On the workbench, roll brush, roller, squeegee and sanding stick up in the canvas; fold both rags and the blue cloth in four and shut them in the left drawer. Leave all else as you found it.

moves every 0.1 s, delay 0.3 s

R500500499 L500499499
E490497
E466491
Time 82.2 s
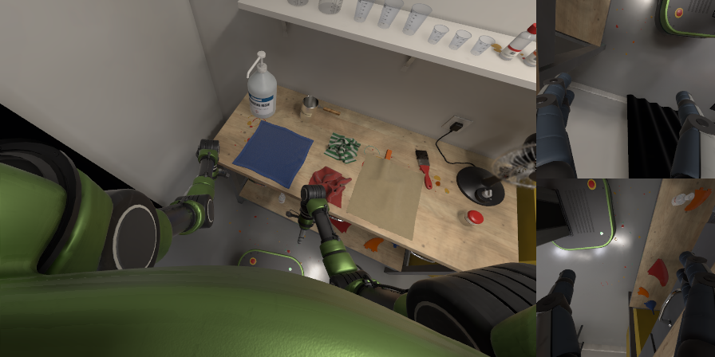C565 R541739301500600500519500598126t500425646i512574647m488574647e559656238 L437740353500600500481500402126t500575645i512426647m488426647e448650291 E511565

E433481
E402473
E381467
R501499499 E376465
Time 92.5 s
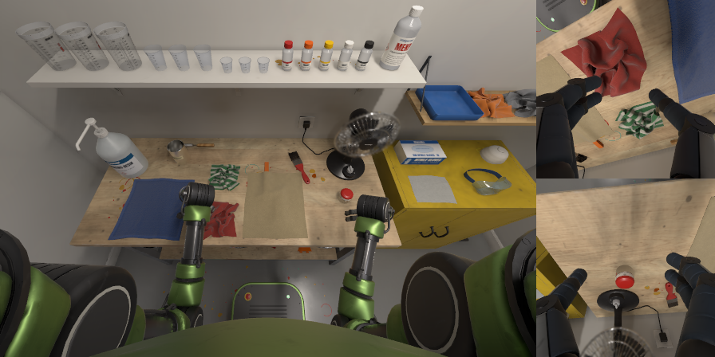C558 R596694325499597526400499499100t500441646i512558646m488558646e553657230 L434695336499600510412494548059t500539645i512462646m488462646e447658237 E500558

R501500499 L510499498500501500500t500497500i500502500m500502500
R502500499500500501500 L521500497499502500500t500486498i500511499m500511499
R504500499499500501500 L535501496499503500500t500497500i500502500m500502500
R505500499499500501500 L545501495498503500500t500485497i500512498m500512498
R505500500499500501500 L552502495498504500500t500504501i500499501m500499501
R505500500499499502500 L553502495498504500500
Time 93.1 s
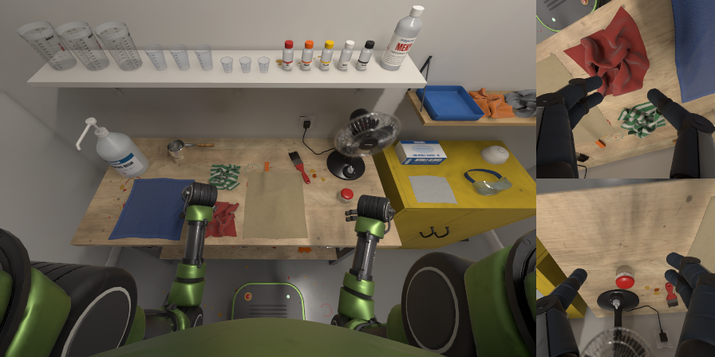C558 R596694325498597526400499499100t500441646i512558646m488558646e553657230 L437695336499600509413494549052t500534645i512465646m488465646e447658237 E500558

R505500500 L554504495498505499500
R505500499499500502500 L553505494498505499500i500498500m500498500
R505500499499500502500 L553506493498505499500
R505500499 L553506494498504499500
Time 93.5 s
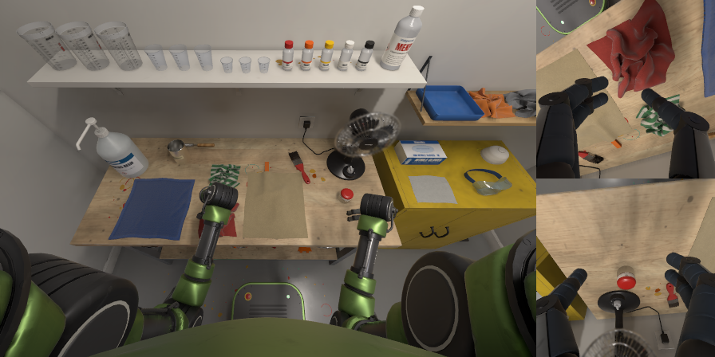C558 R597694326497597525400497499100t500441646i512558646m488558646e553657232 L451696335498600508415495552041t500529645i512470646m488470646e445658240 E500558

R505500500499500501500 L553507494498504499500
R506500500499500501500 L553508494498504499500
R506500500498499502500 L552509494498505499500
R505500500 L552509494498505499500
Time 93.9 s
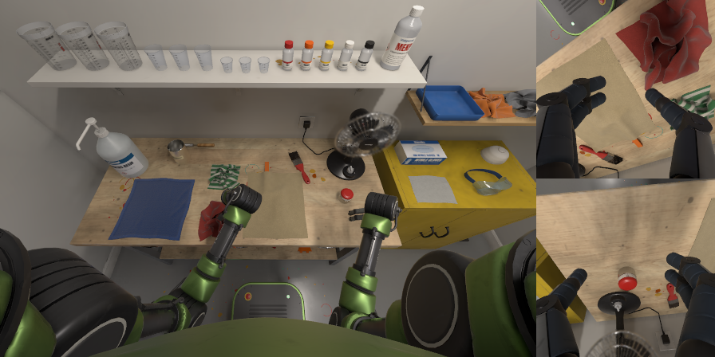C558 R599694326494597524400495498100t500441646i512558646m488558646e553657234 L473698333499600505418496558050t500534645i512467647m488467647e447658245 E500558

R505500500499499502500 L552510494498505499500
R505500500 L552510493498504500500
R505500499499500502500 L551511493498504500500
R505500499 L551511493498504499500
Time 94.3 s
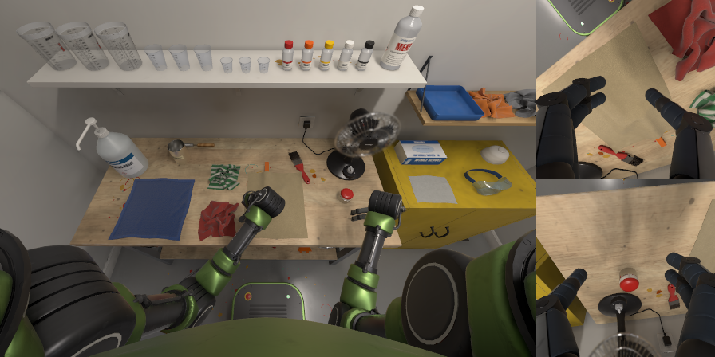C558 R601694326492597522400493497100t500441646i512558646m488558646e553658237 L491701331500600503422498562050t500534645i512467647m488467647e452658251 E500558

R505500500499500501500 L551513493
R504500500499500501500 L551514492499503499500
R504500500499500501500 L550517492
R504500499499500502500 L548520492500503500500
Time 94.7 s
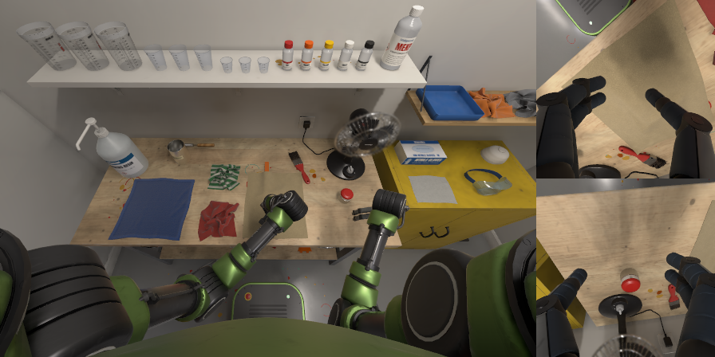C558 R603695326490597520400491497100t500441646i512558646m488558646e554658239 L510705329499600501425499566050t500534645i512467647m488467647e460656258 E500558

R504500499499499502500 L543526493500503499500
R505500500499499502500 L536532494500503499500
R504499500 L523536496
R503499500499500501500 L510536497
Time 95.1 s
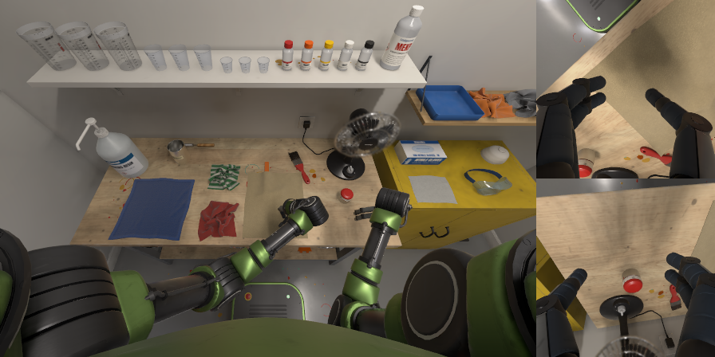C558 R605695327489597519401489497100t500441646i512558646m488558646e555658241 L525710327499600500427500568050t500534645i512467647m488467647e471653263 E500558

R502499500 L502530498
L499523499
R500499499 L499513499
hold
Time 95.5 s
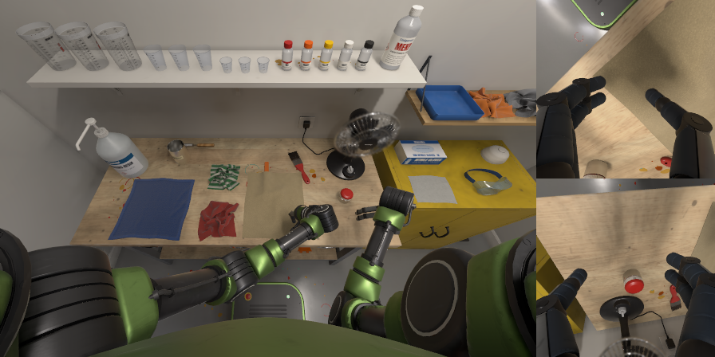C558 R607695327487597518401487497100t500441646i512558646m488558646e555658242 L537724325499600500429500570050t500534645i512467647m488467647e479649266 E500558

hold
hold
hold
hold
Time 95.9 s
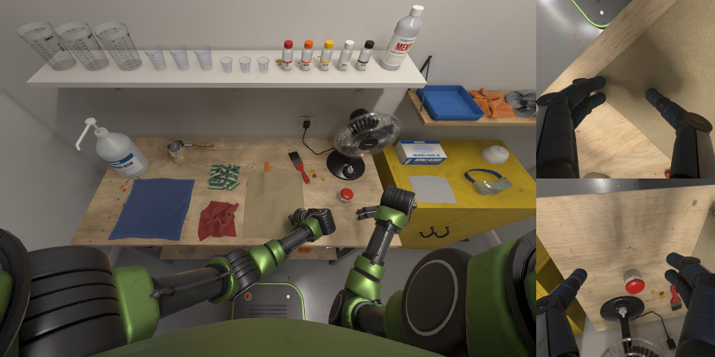C558 R607695327486597517401487497100t500441646i512558646m488558646e556658243 L538730325500600500429500570050t500534645i512467647m488467647e481649267 E500558

hold
R498499498 L497499500
R497499498
hold
R498499499
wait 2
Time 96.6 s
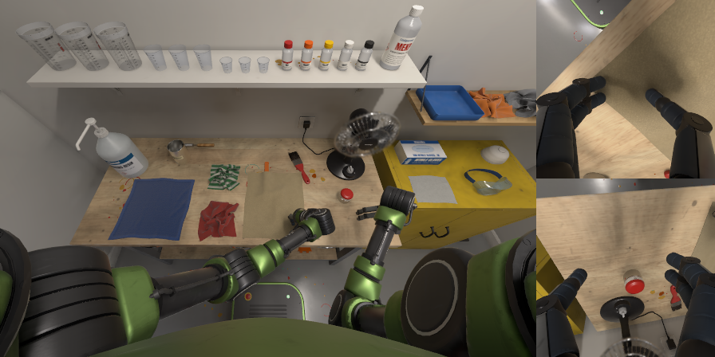C558 R607695327486597517401487497100t500441646i512558646m488558646e556658243 L537730325500600500429500570050t500534645i512467647m488467647e481649267 E500558

L499501499
L499503499
L499503499
L499502499
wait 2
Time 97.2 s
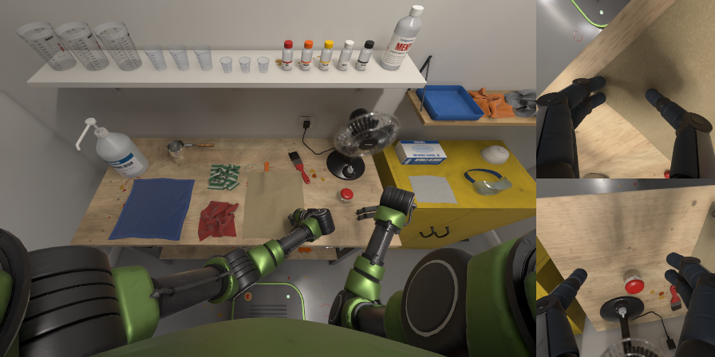C558 R607695327486597517401487497100t500441646i512558646m488558646e556658243 L537730325500600500429500570050t500534645i512467647m488467647e481649267 E500558

hold
L499500499
L499501499
hold
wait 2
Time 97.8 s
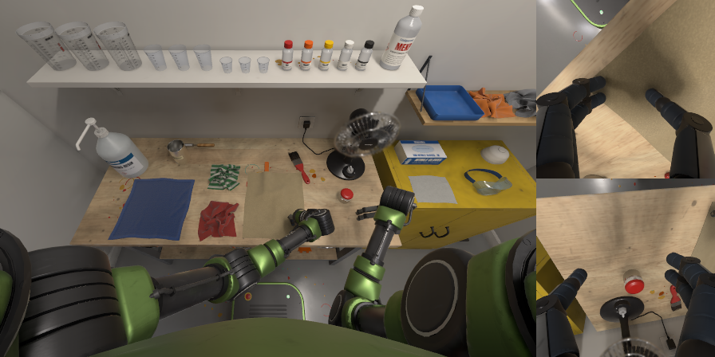C558 R607695327486597518401487497100t500441646i512558646m488558646e556658243 L537731325500600500429500570050t500534645i512467647m488467647e481649268 E500558

L499501499
hold
L499501499
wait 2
L498501500t500495500i500505500m500505500
L497501501
L496501502t500495500
L496501502t500495500i500505500m500505500
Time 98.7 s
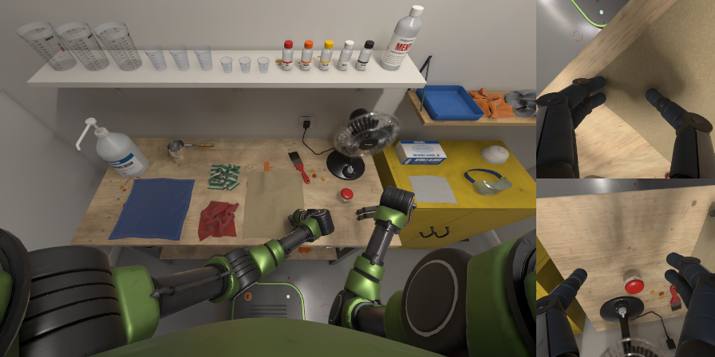C558 R607695327486597518401487497100t500441646i512558646m488558646e556658243 L537732325500600500429500570050t500534645i512468646m488468646e481649268 E500558

L496501502t500495500i500505500m500505500
L496501502t500495500i500505500
L495501502t500495500i500505500m500504500
Lt500495500i500504500m500504500
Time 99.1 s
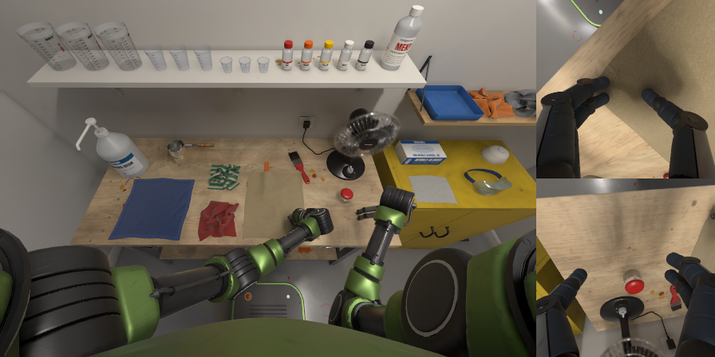C558 R607695327486597518401487497100t500441646i512558646m488558646e556658243 L536731326500600500429500570038t500528645i512473646m488473646e481649268 E500558

L496501501t500495500i500504500m500504500
L496501501t500495500i500504500m500504500
L495501502t500495500i500504500m500504500
Lt500495500i500504500m500504500
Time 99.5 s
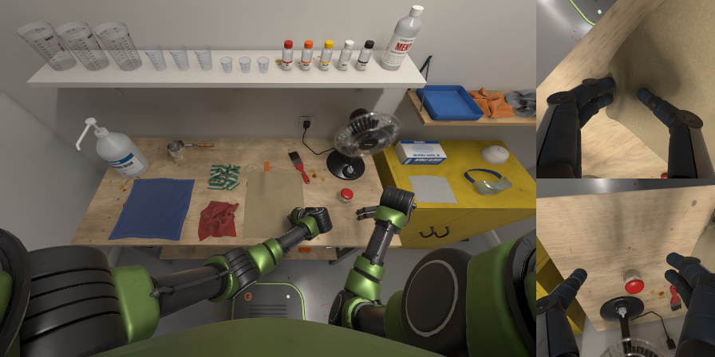C558 R607695327486597518401487497100t500441646i512558646m488558646e556658243 L535731327500600500429500570027t500523645i512478646m488478646e480649268 E500558

L496501501t500495500i500504500m500504500
L496501501t500495500i500504500m500504500
L495501502t500495500i500504500m500504500
Lt500495500i500504500m500504500
